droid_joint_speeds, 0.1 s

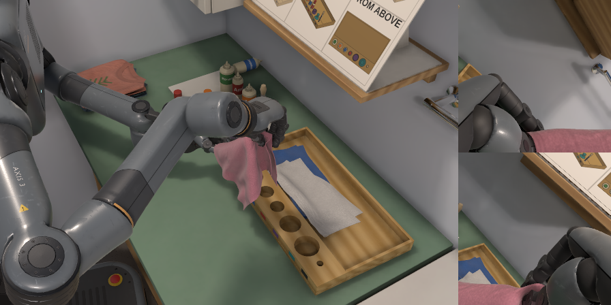R joints 9 73 -20 133 51 -45 26, 532 -196 292, 22 14 -97, 82 51 26, 0, tips 15 38 124, 24 51 125, 6 50 125, -13 48 121. L joints -3 19 -45 105 99 18 2, 494 -70 143, 42 -91 -1, -91 -42 0, 0, tips 13 -43 123, 24 -49 125, 6 -51 125, -13 -48 121. Torso joints 743. Camera 261 -930 991, 19 70 -69, 96 -27 -1

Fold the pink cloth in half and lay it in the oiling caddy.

[-0.10, -0.04, -0.06, -0.09, -0.06, 0.11, -0.09, 1.00, 0.000, 0.000, 0.000, 0.000, 0.000, 0.000, 0.000, 0.000, 0.000, 0.000, 0.000, 0.000, 0.00, 0.00, 0.00, 0.00, 0.00, 0.00, 0.00, 1.00, 0.000, 0.000, 0.000, 0.000, 0.000, 0.000, 0.000, 0.000, 0.000, 0.000, 0.000, 0.000, 0.000]
